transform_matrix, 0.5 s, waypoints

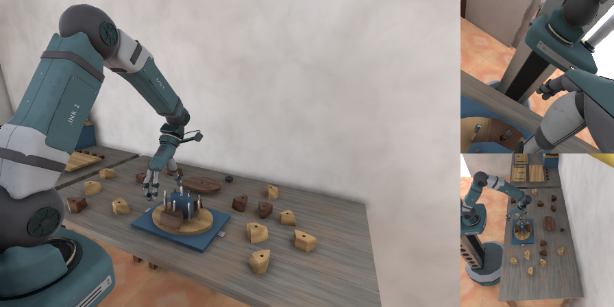R 416 -15 155, -1 -14 -99, -99 16 -1, 96, tips 15 -12 123, 24 105 125, 6 105 125. Base. Camera -127 -432 514, 88 34 -34, 37 -93 3
matrix: -0.160 -0.987 -0.012 0.416 -0.978 0.160 -0.136 -0.015 0.136 -0.010 -0.991 0.155; gripper: 0.096; thumb: 0.015 -0.012 0.123; index: 0.024 0.105 0.125; middle: 0.006 0.105 0.125
base: 0.000 0.000 0.000

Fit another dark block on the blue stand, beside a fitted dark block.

matrix: -0.285 -0.957 0.047 0.441 -0.935 0.267 -0.231 -0.008 0.209 -0.110 -0.972 0.164; gripper: 0.072; thumb: 0.015 0.004 0.125; index: 0.024 0.092 0.126; middle: 0.006 0.092 0.125
